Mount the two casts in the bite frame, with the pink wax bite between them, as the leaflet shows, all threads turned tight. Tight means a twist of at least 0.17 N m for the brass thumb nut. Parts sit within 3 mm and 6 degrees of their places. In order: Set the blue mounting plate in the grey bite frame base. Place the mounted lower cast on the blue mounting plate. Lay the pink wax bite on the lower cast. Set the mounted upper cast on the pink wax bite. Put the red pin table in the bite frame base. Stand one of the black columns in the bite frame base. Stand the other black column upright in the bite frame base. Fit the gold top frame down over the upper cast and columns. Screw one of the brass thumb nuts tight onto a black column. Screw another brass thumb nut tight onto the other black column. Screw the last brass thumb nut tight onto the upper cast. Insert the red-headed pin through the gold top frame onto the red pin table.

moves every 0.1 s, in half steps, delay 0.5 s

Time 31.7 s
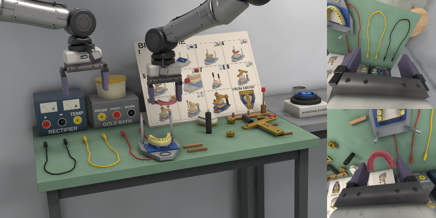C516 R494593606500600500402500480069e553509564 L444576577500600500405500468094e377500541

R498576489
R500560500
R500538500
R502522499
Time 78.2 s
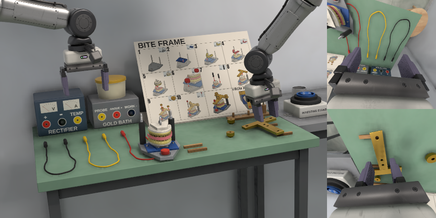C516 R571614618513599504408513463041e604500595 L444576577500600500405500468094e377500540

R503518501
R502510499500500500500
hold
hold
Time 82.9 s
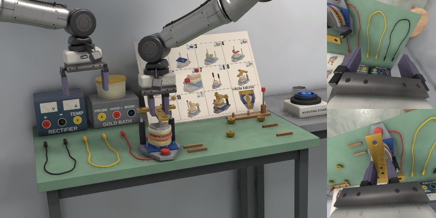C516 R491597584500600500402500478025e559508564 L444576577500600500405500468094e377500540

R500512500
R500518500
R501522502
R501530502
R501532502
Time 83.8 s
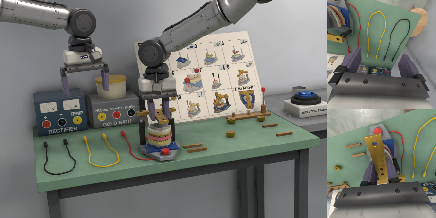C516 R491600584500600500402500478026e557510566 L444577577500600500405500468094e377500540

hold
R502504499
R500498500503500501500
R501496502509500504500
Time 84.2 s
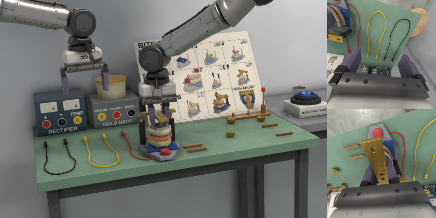C516 R491603584499600500402499478026e556511567 L444576577500600500405500468094e377500541

R501496502516500504500
R501498502514500503500
R498502501
R501508502
R501516502
R501522502
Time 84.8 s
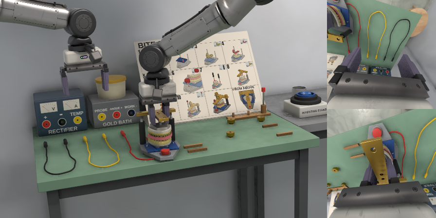C516 R491602584498600504402499478026e557510565 L444576577500600500405500468094e377500540

R503532501
R503532501
R503534501500502500500
R504536502
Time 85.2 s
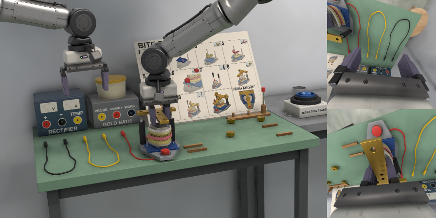C516 R491603584497600509402499478026e557509565 L444576577500600500405500468094e377500540

R504536502
hold
hold
R501516502501500502500
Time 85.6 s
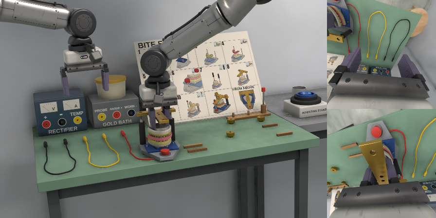C516 R491604584497600508402499478026e556510566 L444577577500600500405500468094e377500541

R501500502e508502505
R501498502507500503500e509500504
R499496503509500506500
R501498502
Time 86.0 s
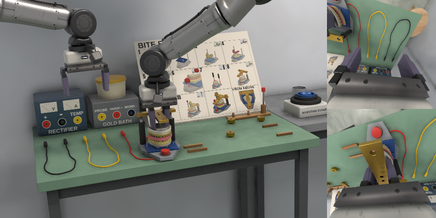C516 R490604584498600507402500479026e555510566 L444577577500600500405500468094e377500541

R501502502503502501500
R501510502
R500518500
R501526502
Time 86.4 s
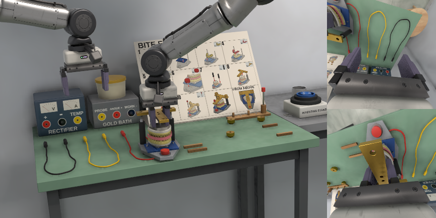C516 R491604584496599510402498479025e557510566 L444576577500600500405500468094e377500540

R499534503
R501540502
R501544502
R497500499500500500500
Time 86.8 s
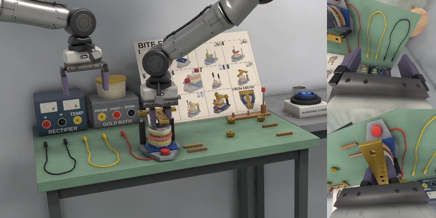C516 R491604584496599511402498479025e557510566 L444576577500600500405500468094e377500540

hold
hold
hold
hold
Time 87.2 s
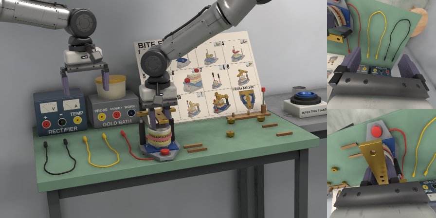C516 R491604584498600509402500479025e556510566 L444577577500600500405500468094e377500541

hold
hold
R501500502
hold
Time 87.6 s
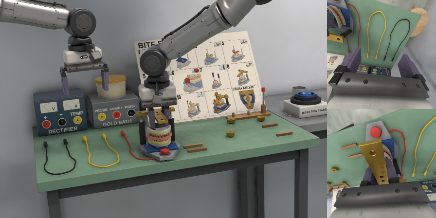C516 R490604584497600509402499479026e556510565 L444576577500600500405500468094e377500540

R501500506502500503500
R502498508503500505500
R502500508505500504500
R500502504
R500510500
R501518502
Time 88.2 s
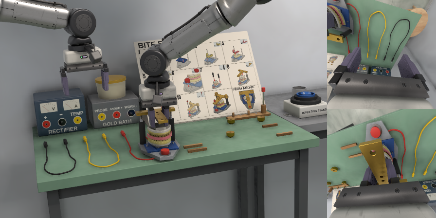C516 R490604584496599510402498479025e556510566 L444576577500600500405500468094e377500540

R499528503
R501536502
R502542503502500503500
R502548503
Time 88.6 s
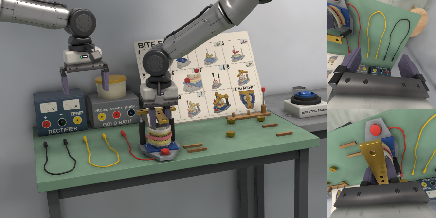C516 R490604585495599511402497479025e557510566 L444576577500600500405500468094e377500540

R497500499500500500500
hold
hold
hold
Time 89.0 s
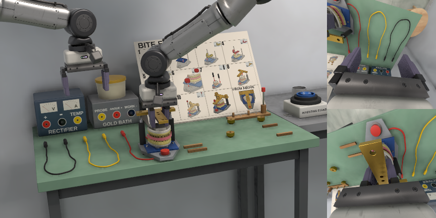C516 R490604585497599510402499479025e556510566 L444577577500600500405500468094e377500541

hold
hold
hold
R500500500
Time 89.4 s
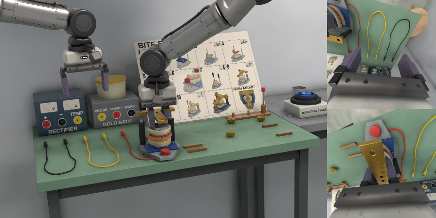C516 R490604584497600509402499479025e556510565 L444576577500600500405500468094e377501540

R501498502
R502498503504500502500
R504498502505500504500
hold
R502502499
R500510500
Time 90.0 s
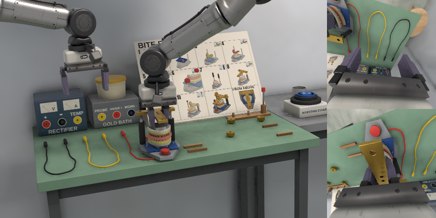C516 R490604585497599510402499479025e556510565 L444576577500600500405500468094e377500540

R500518500
R500526500
R501536502
R501542502
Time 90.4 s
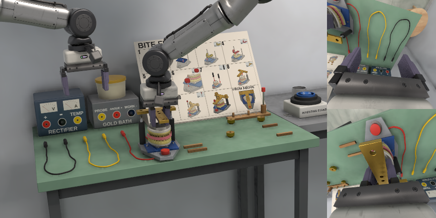C516 R490604585495599512402497479025e557509565 L444576577500600500405500468094e377500540

R501548502503500505500
R497500499500500500500
hold
hold
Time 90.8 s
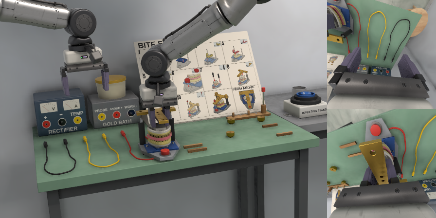C516 R490604585497599510402499479025e555509565 L444576577500600500405500468094e377500541

hold
hold
R501500502
hold
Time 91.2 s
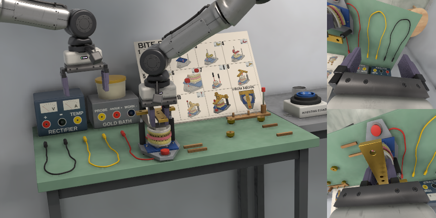C516 R490604584497600509402499479025e555510565 L444577577500600500405500468094e377501540

R503500501502500503500
R504498502505500504500
R504500502
R503502501501500502500
R500510500
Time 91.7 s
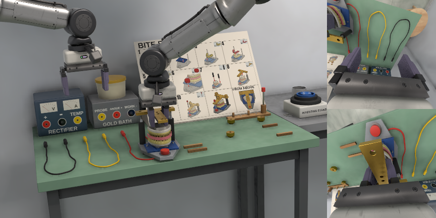C516 R490604585497599510402499479025e555509565 L444576577500600500405500468094e377500540

R501518502
R501528502
R501536502
R501542502
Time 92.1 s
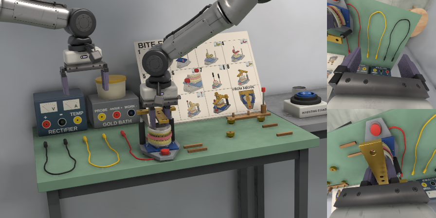C516 R490604585495599511402497479025e557509565 L444576577500600500405500468094e377500540

R504548502
R497500499500500500500
hold
hold
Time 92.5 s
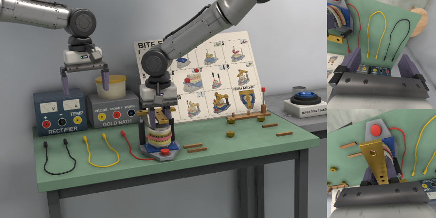C516 R490604585496599510402499479025e555509565 L444576577500600500405500468094e377500541

hold
R500502500
R500500500
R500496500
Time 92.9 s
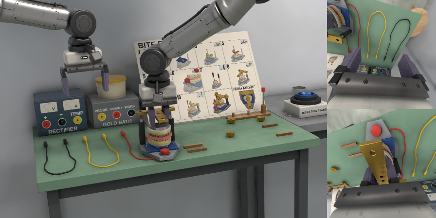C516 R490604584497600509402499479025e555509564 L444577577500600500405500468094e377501540

R500492500498500501500
R501488502488500500500
R503490505483498499500
R502498508
R500504504
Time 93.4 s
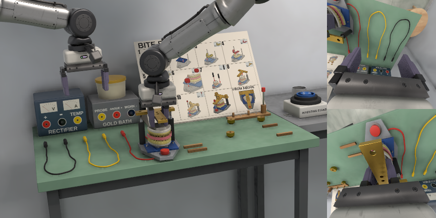C516 R490604585497599510402499479025e555509564 L444576577500600500405500468094e377500540

R498504501
R498504501
R500506500
R500508500
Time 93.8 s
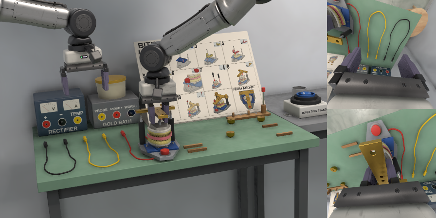C516 R490602586497600502402497478025e556510566 L444576577500600500405500468094e377500540

R502508499
R502508499
hold
hold
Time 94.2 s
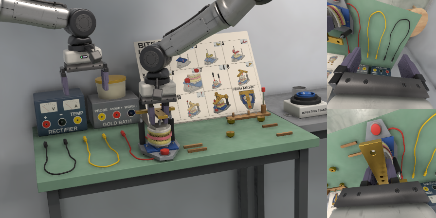C516 R490603586497600502402497478025e556510566 L444576577500600500405500468094e377500540

R500506500500500500500
R501506502505500501512
R500504500
hold
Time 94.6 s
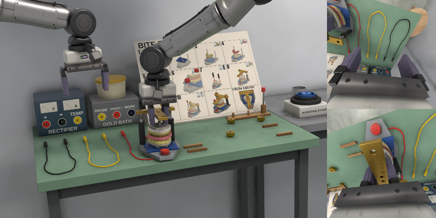C516 R490604586497600503402497478026e556510566 L444576577500600500405500468094e377500540

hold
hold
hold
R501500502
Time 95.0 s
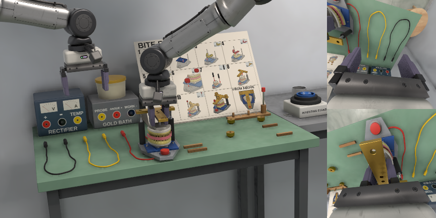C516 R490604586496600506402497478029e556510566 L444576577500600500405500468094e377500541

hold
R503496501
R501492502
R500488504499500498500
R498484508495500496500
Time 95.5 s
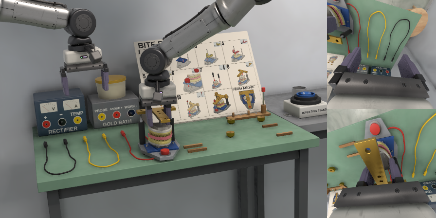C516 R490604586496600505402497478037e556510566 L444576577500600500405500468094e377500540

R499482510493500497500
R499484510493500497500
R501488506
R499492503
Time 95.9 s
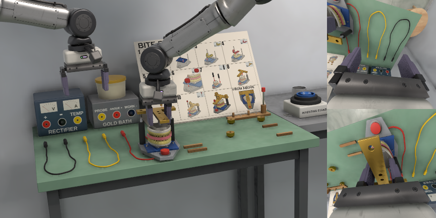C516 R490603586496600505402497478038e556510565 L444576577500600500405500468094e377500540

R501496502499500498500
hold
hold
R498500501
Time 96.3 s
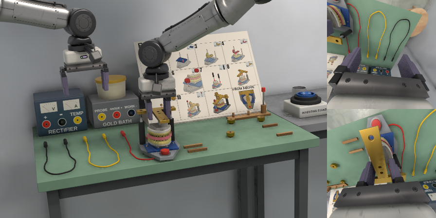C516 R490599588499600501402499478038e556510565 L444576577500600500405500468094e377500540

hold
hold
hold
R502500499501498502500
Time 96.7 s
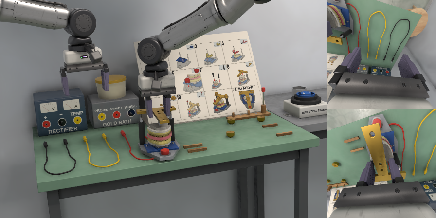C516 R490599589500600500402500478038e556510565 L444576577500600500405500468094e377500540

R502498499500498504476
hold
R500500500500500500500
hold
hold
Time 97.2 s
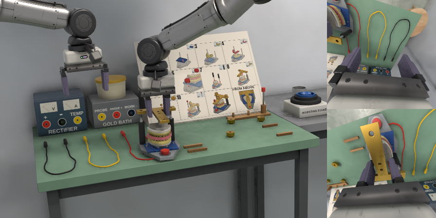C516 R490599589499600501402499478038e556510565 L444576577500600500405500468094e377500540

hold
hold
hold
R500496500
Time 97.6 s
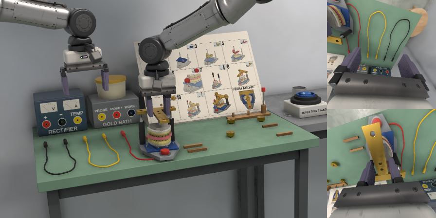C516 R490598589498600501403498478027e557509565 L444576577500600500405500468094e377500540

R500494500
R500494493
R502498487497502499500
hold
R501500497
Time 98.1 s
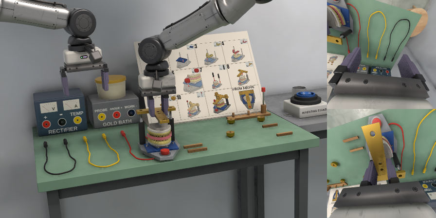C516 R490598589498600501403498478025e557509565 L444576577500600500405500468094e377500540

hold
hold
R500502500
R500504500
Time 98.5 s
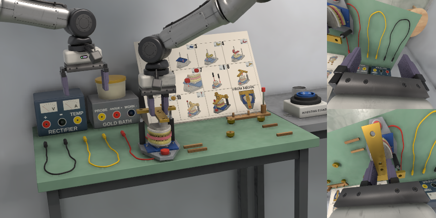C516 R490598587498600499402498478025e557509564 L444576577500600500405500468094e377500540

R500506500e501504509
R500508500
R500510500
R498510501
R498510501
R498512501
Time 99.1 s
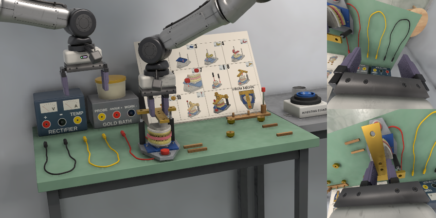C516 R490598587498600499402498478025e557509565 L444576577500600500405500468094e377500540

R500510500
R500510500
R500508500
R500508500
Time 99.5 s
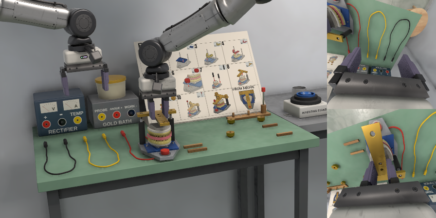C516 R490600587498600499402498478025e556510566 L444576577500600500405500468094e377500541

R500508500
R500508500
hold
R500500500
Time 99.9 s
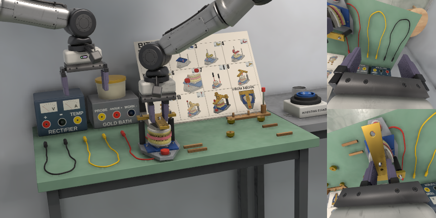C516 R490603587498600499402498478025e555511567 L444576577500600500405500468094e377500541

hold
hold
hold
hold
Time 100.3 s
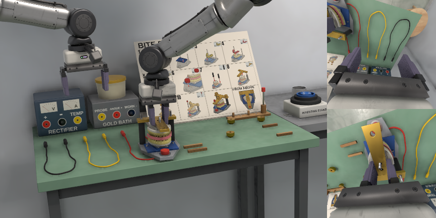C516 R490604587498600500402498478025e555511568 L444576577500600500405500468094e377500541

hold
R500500500500500500510
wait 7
R500478500
R503454501500500500504
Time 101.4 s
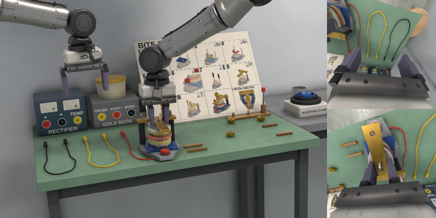C516 R490604587498600499402498478035e555511568 L444576577500600500405500468094e377500541

R514430503
R530426510
R558460523500498500500
R585506535502496499500
R596536542502496499500e573504540
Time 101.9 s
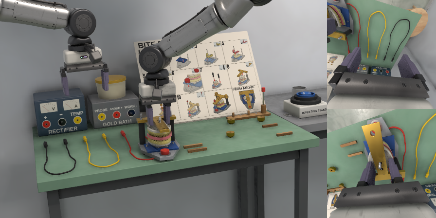C516 R490601587498600499402498479035e556509566 L443576577500600500405500468094e377500541

R595544541500496500500e568504547
R594546539499496498500e564502548
R594546539
R594548539502496499500
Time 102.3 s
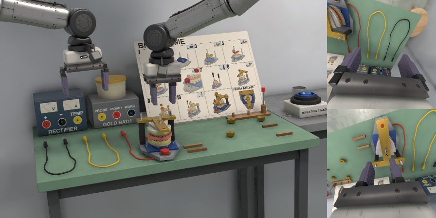C516 R499590590498600499403498478039e568505565 L443576577500600500405500468094e377500541

R592546540502496499500
R587546536
R574546530500498500500
R546542519500498500500
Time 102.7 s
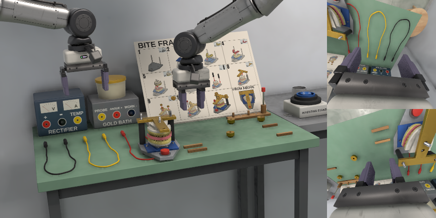C516 R519600599499600499403499475039e582506574 L444576577500600500405500468094e377500541

R519534507
R500522500
R500514500
hold
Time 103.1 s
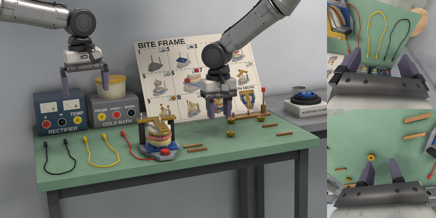C516 R538610607500600500404500473039e591505583 L444576577500600500405500468094e377500541

R500504500
hold
hold
hold
